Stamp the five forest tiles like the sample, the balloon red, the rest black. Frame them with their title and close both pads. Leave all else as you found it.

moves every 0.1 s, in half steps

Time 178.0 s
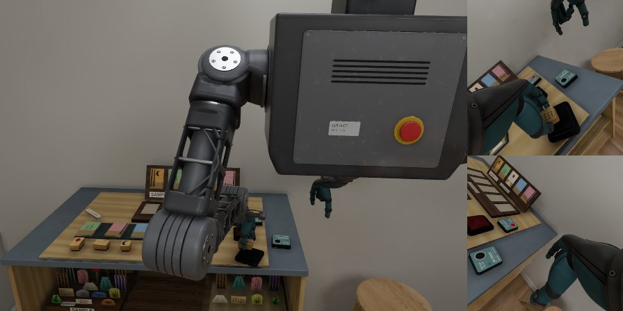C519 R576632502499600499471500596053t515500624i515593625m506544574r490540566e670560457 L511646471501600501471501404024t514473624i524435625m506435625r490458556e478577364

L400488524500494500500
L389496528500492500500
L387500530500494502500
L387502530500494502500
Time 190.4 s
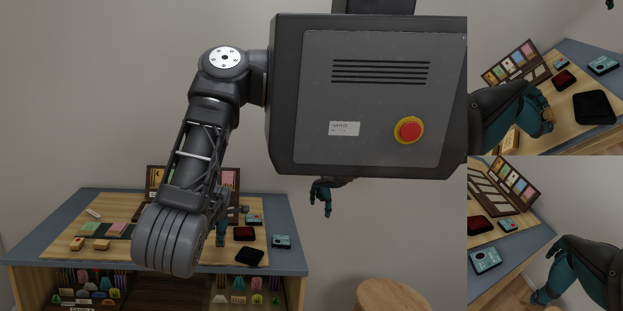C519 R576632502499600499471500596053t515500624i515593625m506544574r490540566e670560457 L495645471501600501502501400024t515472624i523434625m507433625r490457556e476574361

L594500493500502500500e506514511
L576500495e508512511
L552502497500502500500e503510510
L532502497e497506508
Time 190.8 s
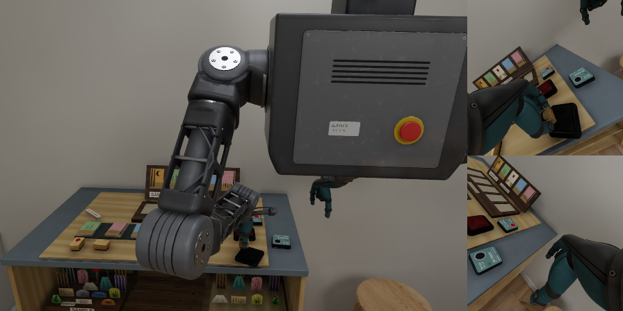C519 R576632502499600500471500596053t515500624i515593625m506544574r490540566e670560457 L512645470501600501502501400024t515472624i523434625m507433625r490457556e477576363

L514500498e497504505
Le498502502
L500500500
L500500500
L502502500
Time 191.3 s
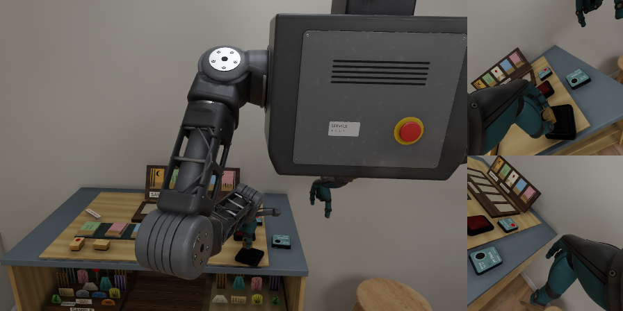C519 R576632502499600499471500596053t515500624i515593625m506544574r490540566e670560457 L514645470501600501501501400024t515472624i523434625m507433625r490457556e477577363

L506508501500502500500
L510516503500504500500
L508524503
L504528501500502500500
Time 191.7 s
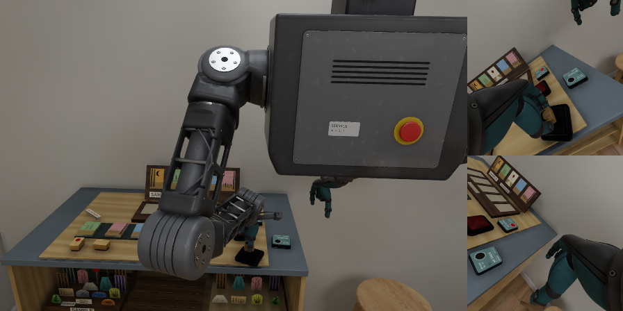C519 R576632502499600499471500596053t515500624i515593625m506544574r490540566e670560457 L515649470501600501499501400024t515472624i523434625m507433625r490457556e478578364

L502524500
L500518500
L500510500
hold
L500498498
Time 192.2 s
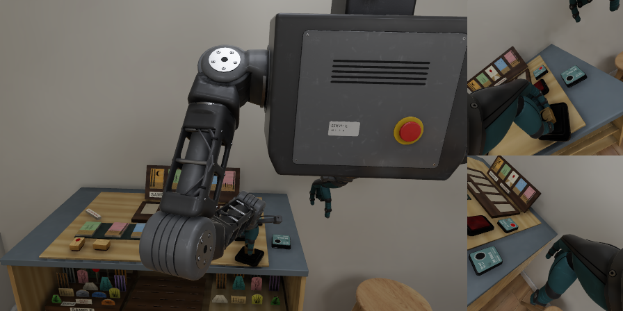C519 R576632502499600499471500596053t515500624i515593625m506544574r490540566e670560457 L515651470501600501499501400024t515473624i523434625m507434624r490457556e478578365

L498484500
L485470508
L466462517
L440470531
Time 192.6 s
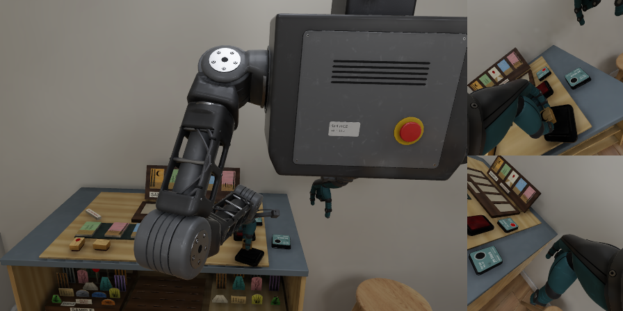C519 R576632502499600499471500596053t515500624i515593625m506544574r490540566e670560457 L512646472501600501499501400024t515473624i523434625m507434625r490457556e475578365

L419484542
L406494550500502500500e417496544
L402500550e416490548
L402502550e422486548
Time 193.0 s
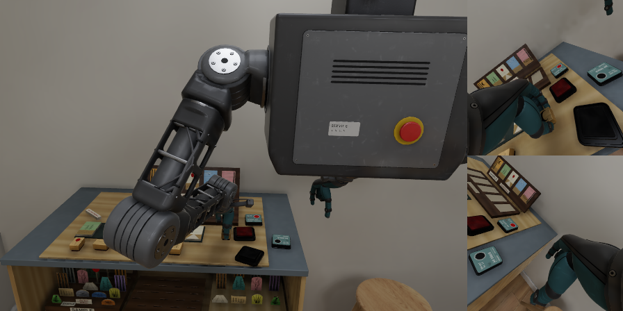C519 R576632502499600500471500596053t515500624i515593625m506544574r490540566e670560457 L494644481501600501498501400024t515473624i523434625m507434625r490457556e459577374

L402502550i499517495r500499500
L402502550500502502500
L402502550
L404502550
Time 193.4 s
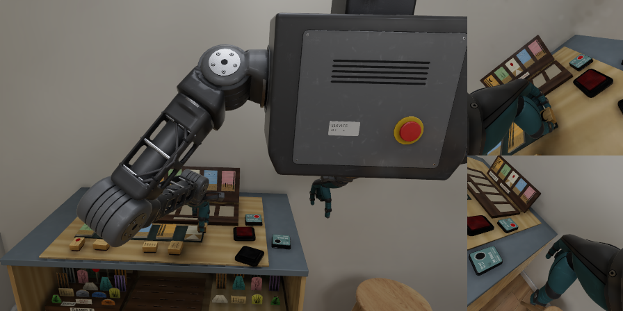C519 R576632502499600500471500596053t515500624i515593625m506544574r490540566e670560457 L474645492500600501497501400024t515473624i525434625m507434625r490457556e445573384

L404502548
L404502548
L408502548500502500500
L423500541
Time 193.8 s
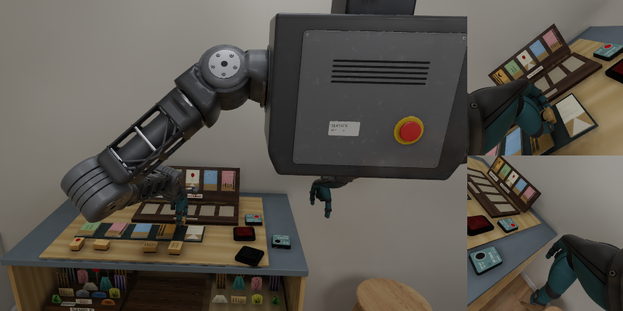C519 R576632502499600500471500596053t515500624i515593625m506544574r490540566e670560457 L455645502500600500496500400024t515473624i525434625m507434625r490456556e434566394

L438500533
L460502520
L477502511
L488502504
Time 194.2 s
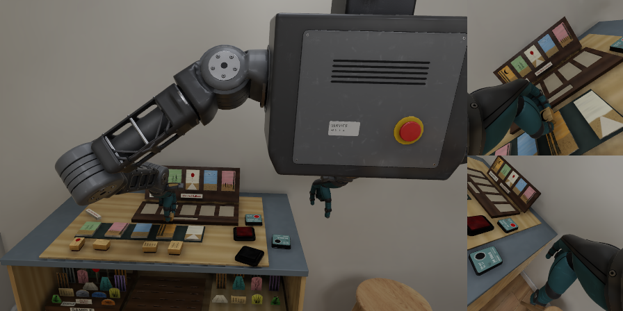C519 R576632502499600500471500596053t515500624i515593625m506544574r490540566e670560457 L446645507500600500496500400024t515473624i525434625m507434625r490456556e430563400

hold
L498500500
hold
hold
L507510503
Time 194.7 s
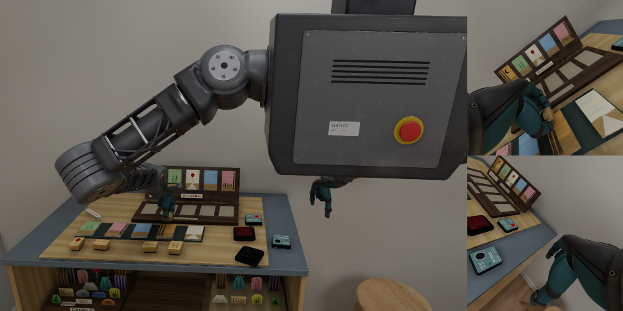C519 R576632502499600499471500596053t515500624i515593625m506544574r490540566e670560457 L445645508500600501496501400024t515473624i525434625m507434625r490456556e429562401

L510522503500498500500
L512530502
L506532499
L502528500t505466486
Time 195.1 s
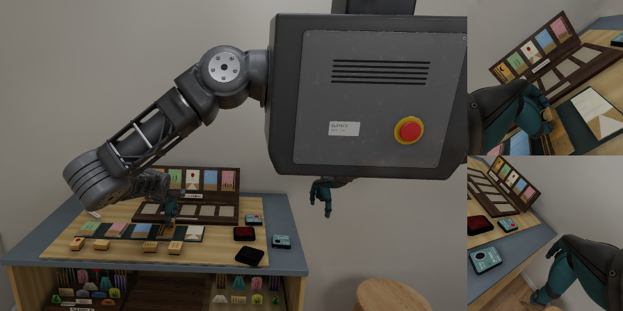C519 R576632502499600499471500596053t515500624i515593625m506544574r490540566e670560457 L447651508500600500497500400024t515473624i525434625m507434625r490456556e432566401

L500522500
L500512500
L502508498
L502496498
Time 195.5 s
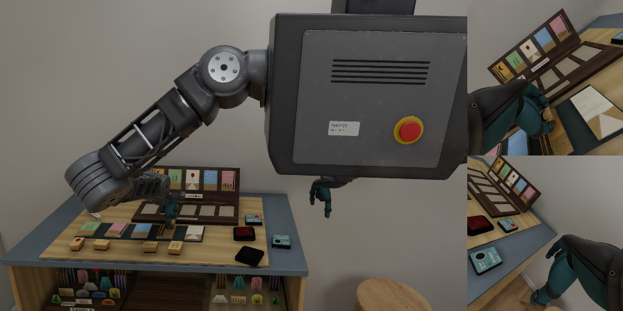C519 R576632502499600499471500596053t515500624i515593625m506544574r490540566e670560457 L447652508500600501497501400024t515473624i525435625m507434625r490456556e433568402

L499482496
L491464491500498500500
L479454481
L460464459500496500500
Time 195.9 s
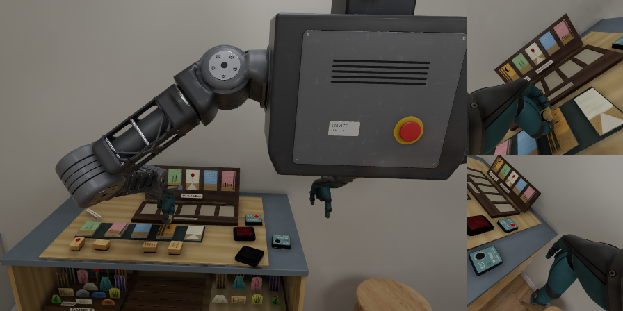C519 R576632502499600499471500596053t515500624i515593625m506544574r490540566e670560457 L444645505500600501498501400024t515473624i525434625m507434625r490456556e430563399

L441478438500494500500
L428490423500492500500
L424498422500494500500
L424504424500494500500e492448457
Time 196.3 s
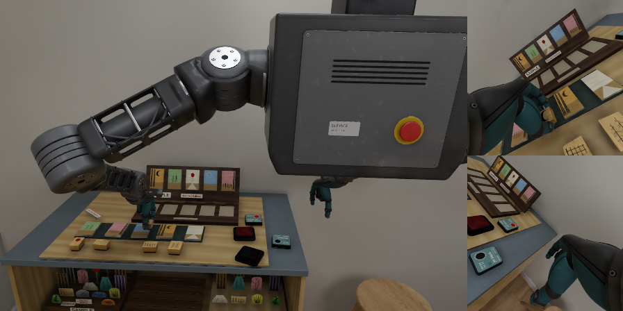C519 R576632502499600499471500596053t515500624i515593625m506544574r490540566e670560457 L429644490500600501503501400024t515473624i525434625m507434625r490456556e426551389

L427508428498492500500e508472454
L438518436e518498459
L452530450500496500500e522514471
L474540471e522532487
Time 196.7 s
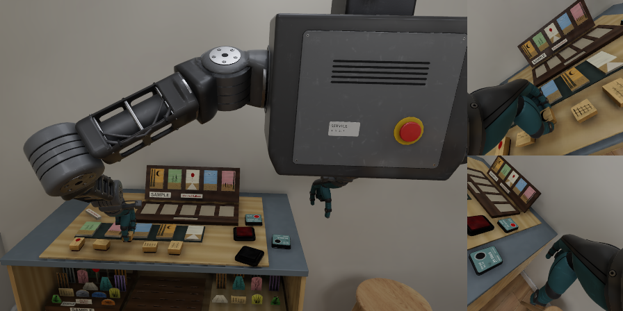C519 R576632502499600499471500596053t515500624i515593625m506544574r490540566e670560457 L417648478500600501507501400024t515473624i525434625m507434625r490456556e429549381

L490546489500498500500e522542499
L500540500e515534506
L502526502e507520507
L500512500e503508506
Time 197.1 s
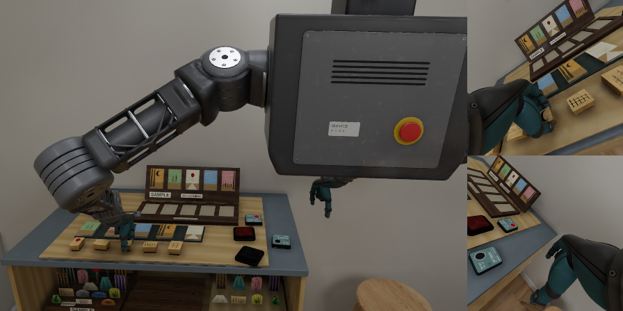C519 R576632502499600499471500596053t515500624i515593625m506544574r490540566e670560457 L417655478500600501507501400024t515473624i525434625m507434625r490456556e432555382

Le501504504
hold
hold
L500500500t503482495i498509497m499509497
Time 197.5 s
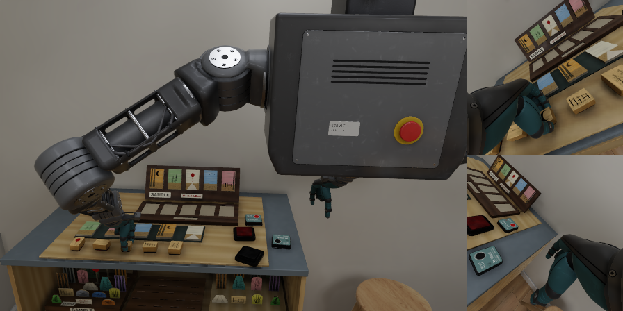C519 R576632502499600499471500596053t515500624i515593625m506544574r490540566e670560457 L417655478500600501507501400024t516473624i525434625m507434625r490456556e432555382

Lt501500500i500501500m500501500
Lt500502500i500498500m500498500
Lt499503500i500496500m500496500
Lt499508500i500490500m500490500r500501502
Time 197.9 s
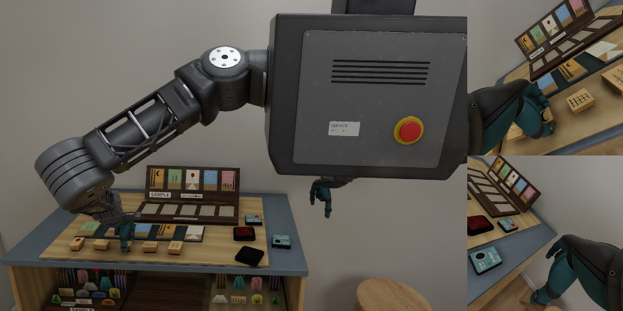C519 R576632502499600499471500596053t515500624i515593625m506544574r490540566e670560457 L417655478500600501507501400031t516476624i525431625m507431625r490456556e432555382

Lt499508500i499491500r500501505
Lt500505500i499495500m499496500r500501505
Lt500501500r500501505
L500494500t500499500r500501504
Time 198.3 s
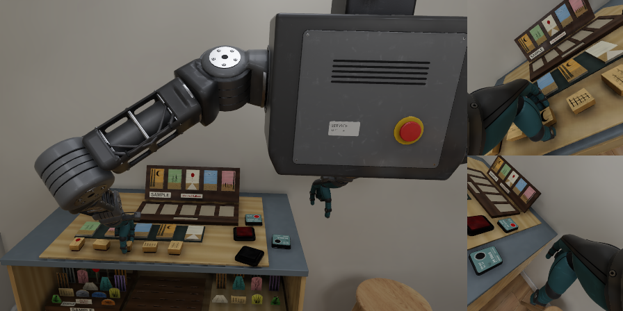C519 R576632502499600499471500596053t515500624i515593625m506544574r490540566e670560457 L417655478500600501507501400043t515483624i524424625m506424625r490458562e432555382

L500482500r500502504
L494468501500502500500e500488488
L480456501500506500500r500501502e504492485
L454460501500510500500e507504493
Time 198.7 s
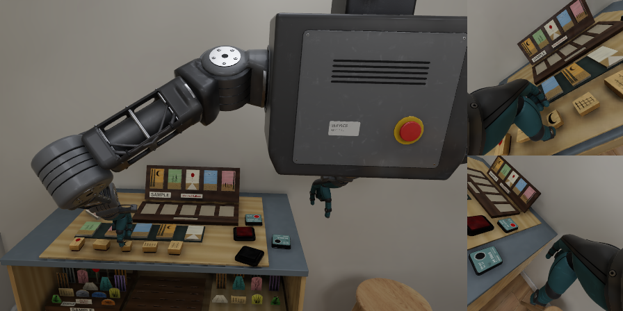C519 R576632502499600499471500596053t515500624i515593625m506544574r490540566e670560457 L414648478500600501504501400043t515482624i524424625m506425625r490460566e432553380

L425476501498518498500e510526511
L413492502500520498500e504534530
L422498503502520500500
L439502501500516500500
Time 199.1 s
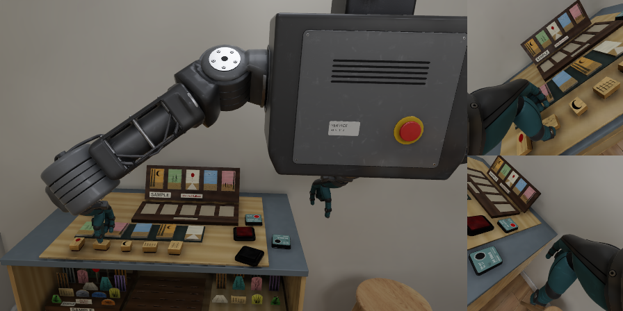C519 R576632502499600500471500596053t515500624i515593625m506544574r490540566e670560457 L398647479501600501491501400043t515482624i524424625m506425625r490460566e433559384

L460502500500510500500
L478500501500506502500
hold
hold
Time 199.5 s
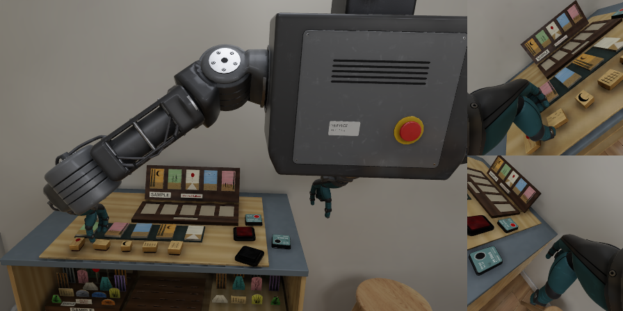C519 R576632502499600499471500596053t515500624i515593625m506544574r490540566e670560457 L394647479501600501487501401043t515482624i524424625m506425625r490460566e432560388

hold
L498502500
L498502502500502500500
L498500502
hold
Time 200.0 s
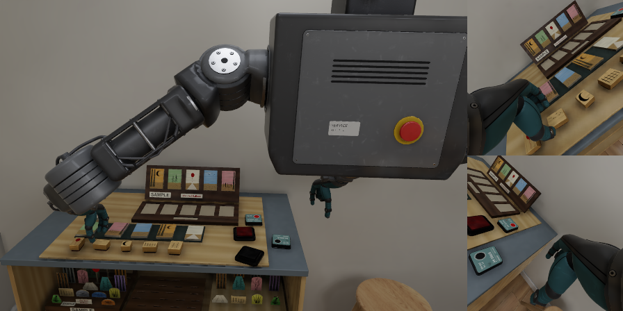C519 R576632502499600499471500596053t515500624i515593625m506544574r490540566e670560457 L393647479500600501486501401043t515482624i524424625m506425625r490460566e432561388

hold
L505502505500496500500
L510504511500492500500
L514510516500488500500
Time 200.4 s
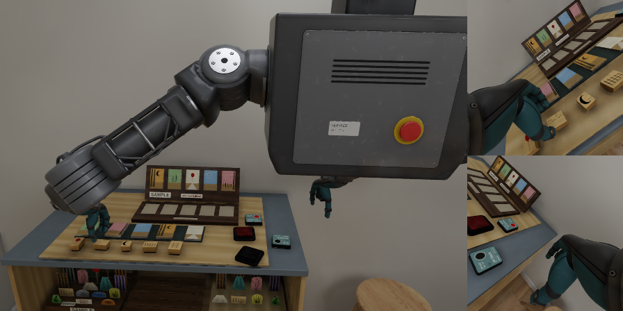C519 R576632502499600499471500596053t515500624i515593625m506544574r490540566e670560457 L394647480500600501490501400043t515482624i524424625m506425625r490460566e432560388

L514518516500486500500
L512528510
L505534505500496500500
L500532500
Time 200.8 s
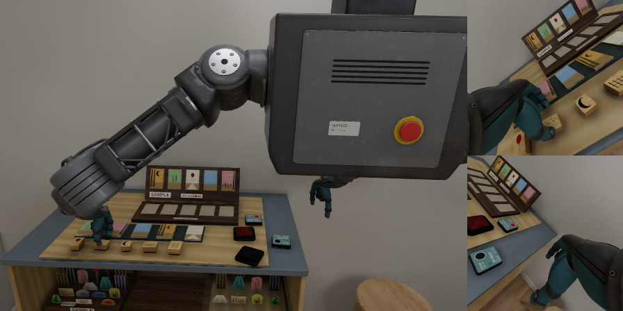C519 R576632502499600499471500596053t515500624i515593625m506544574r490540566e670560457 L396652483501600501496501400044t515484624i524424625m506425625r490460566e433563390

L500524500
hold
hold
L498498500
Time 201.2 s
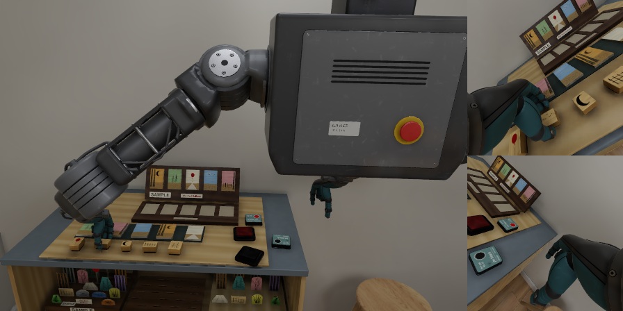C519 R576632502499600499471500596053t515500624i515593625m506544574r490540566e670560457 L396655483500600501496501400043t515482624i524424625m506425625r490460566e434565391

hold
hold
hold
L498490500t500504500i500497500m500496500
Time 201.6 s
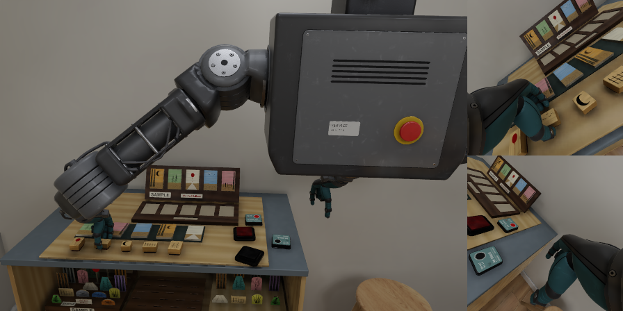C519 R576632502499600499471500596053t515500624i515593625m506544574r490540566e670560457 L396655482501600501496501400043t515482624i524424625m506425625r490460566e434565391

L498482498
L491470495500502500500t500503500i500497500
L487464492500504500500e486476488
L485466492500504500500
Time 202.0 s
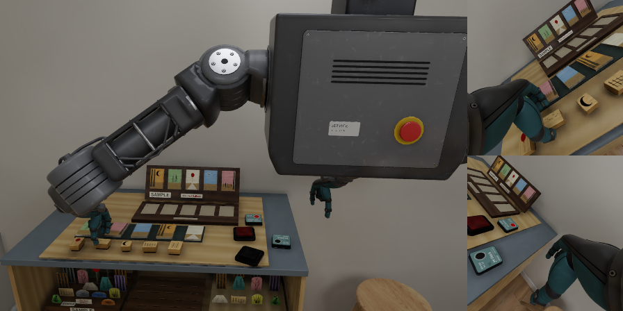C519 R576632502499600499471500596053t515500624i515593625m506544574r490540566e670560457 L394649481500600501494501400050t515485624i524421625m506421625r490460566e432561389

L487476494
L493488497500502500500
hold
hold
hold
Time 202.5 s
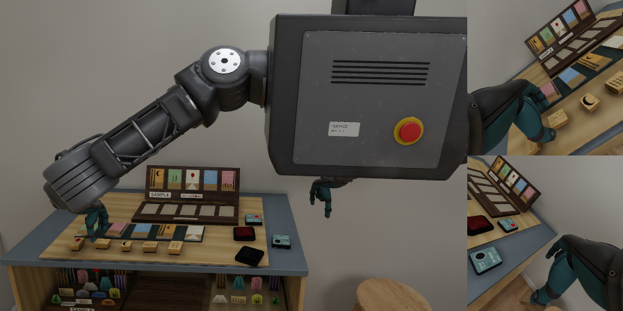C519 R576632502499600499471500596053t515500624i515593625m506544574r490540566e670560457 L393647481500600501493501400050t515485624i524421625m506421625r490460566e431560388

L500502498t500496500i500502500m500501500
L499502496t501487498i499506499m500505499r500500498
Lt500495500i500502500m500502500r500499500
Lt501487498i499507499m500507499r500500498
